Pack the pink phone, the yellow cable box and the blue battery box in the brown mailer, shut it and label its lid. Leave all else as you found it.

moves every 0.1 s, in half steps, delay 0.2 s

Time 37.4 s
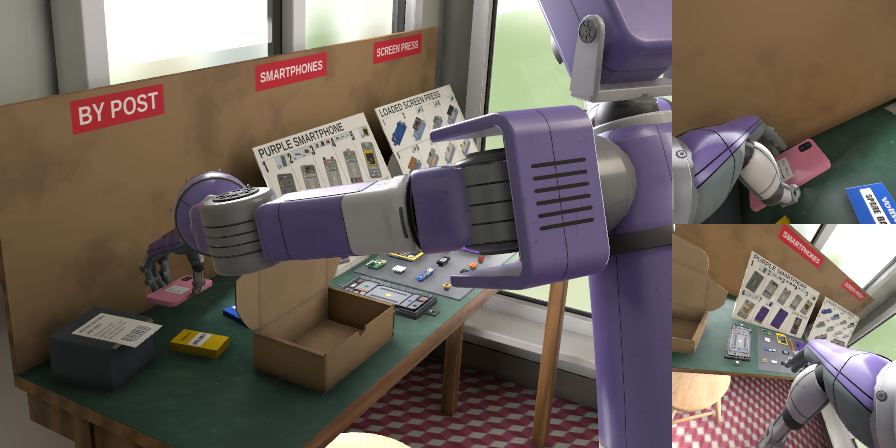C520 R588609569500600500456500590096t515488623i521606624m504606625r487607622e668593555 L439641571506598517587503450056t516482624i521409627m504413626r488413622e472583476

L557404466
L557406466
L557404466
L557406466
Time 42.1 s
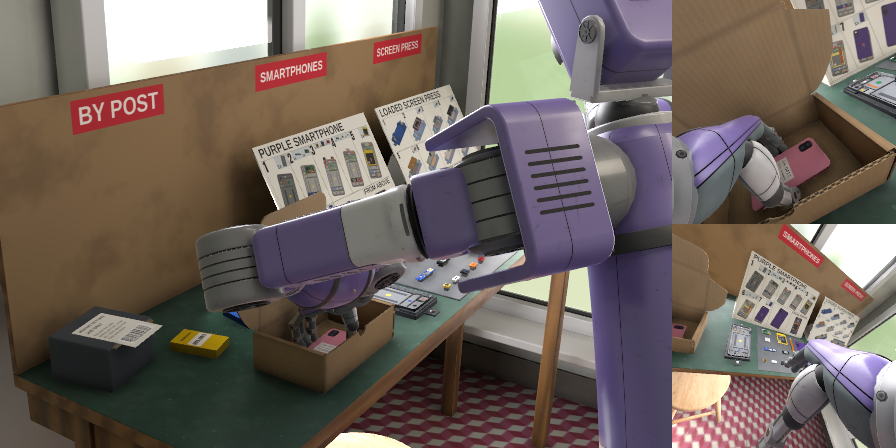C520 R588609569500600500456500590096t515488623i521606624m504606625r487607622e668593555 L502660549509598515584500445059t515485624i521413626m504410626r488412622e473594470

L500436500t500503500i500501499m500502500
L502412499t500507500m500503500r500501500e486460501
L511400491m500503500e486454501
L517398482498506501500t500505500e488454497
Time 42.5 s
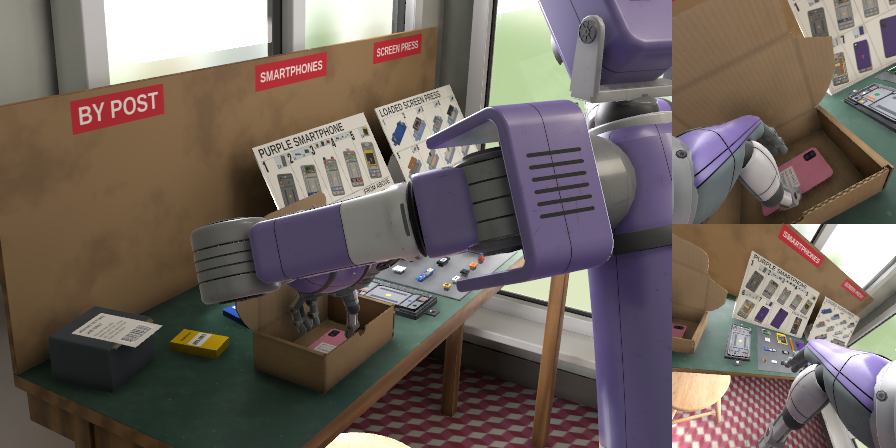C520 R588609569500600500456500590096t515488623i521606624m504606625r487607622e668593555 L502647549509598515584501445059t515487624i521415626m504412626r488412622e471589469

L509392478498518501500i500499500e483448478
L496394475497530502500e480442460
L486390475498534504500e480440447
L485390477498536504500e486444445
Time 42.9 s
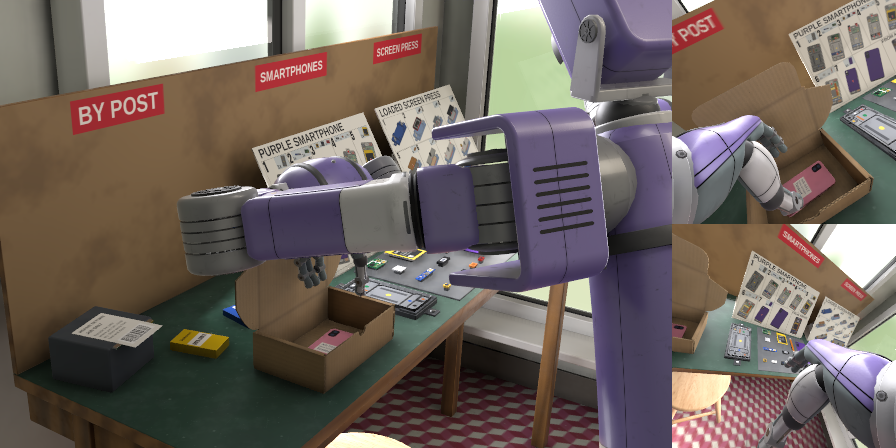C520 R588609569500600500456500590096t515488623i521606624m504606625r487607622e668593555 L503625544509599513576501436063t515492624i521414626m504414626r488413622e467578465

L483394478496536505500e491448449
L479398483496536505500
L466416498498538504500
L451442518498538504500
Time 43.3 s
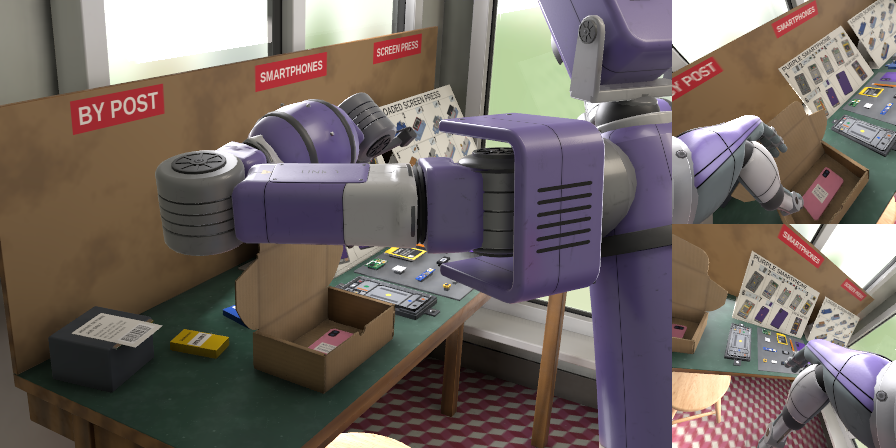C520 R588609569500600500456500590096t515488623i521606624m504606625r487607622e668593555 L500605540509599509559502420063t515492624i521414626m504414626r488413622e465569456

L435468540498538504500
L423488557499538506500
L417500563499538506500
L416506562499538506500
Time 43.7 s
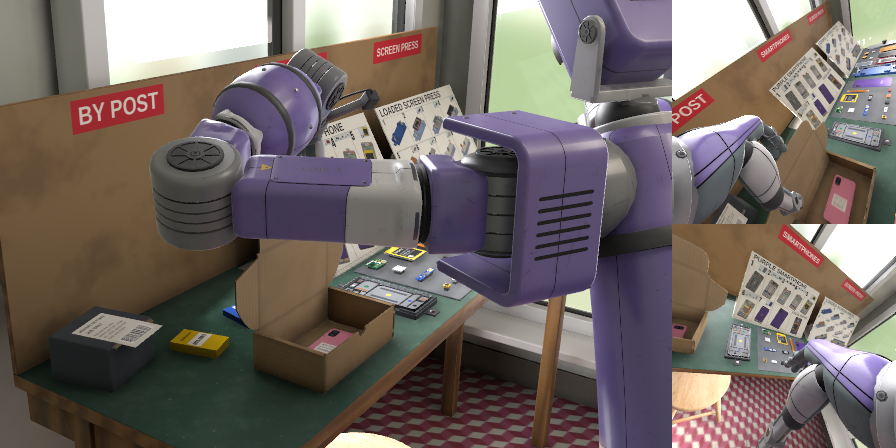C520 R588609569500600500456500590096t515488623i521606624m504606625r487607622e668593555 L489594545508600505534502406063t515492624i521414626m504414626r488413622e465564451

L422522552499536506500e503506540
L431544535499532506500e503510530
L440572513499528506500e502522509
L448596495499524506500
